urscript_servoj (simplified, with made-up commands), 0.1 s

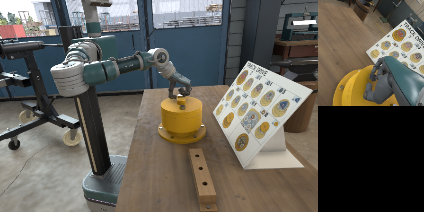R joints 80 63 -78 110 80 -60 12, 542 -172 133, -1 -1 -100, 81 59 -2, 17, tips 17 25 107, 17 69 108, 6 44 74, -10 40 66, -21 39 59. Torso joints 630. Base. Camera 687 -963 453, -27 87 -40, 96 27 -6
servoj([1.3987, 1.0910, -1.3546, 1.9113, 1.3954, -1.0392, 0.2024])
rq_move(210)
set_thumb([0.017, 0.025, 0.107])
set_index([0.017, 0.069, 0.108])
set_middle([0.006, 0.044, 0.074])
set_ring([-0.010, 0.040, 0.066])
set_little([-0.021, 0.039, 0.059])
set_torso([0.630])
set_base([0.000, 0.000, 0.0000])

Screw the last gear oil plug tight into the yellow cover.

servoj([1.4047, 1.0543, -1.3455, 1.7513, 1.7491, -1.0693, -0.4032])
rq_move(228)
set_thumb([0.017, 0.030, 0.107])
set_index([0.017, 0.064, 0.108])
set_ring([-0.010, 0.041, 0.066])
set_little([-0.021, 0.040, 0.059])
set_torso([0.629])
set_base([0.000, 0.000, 0.0002])
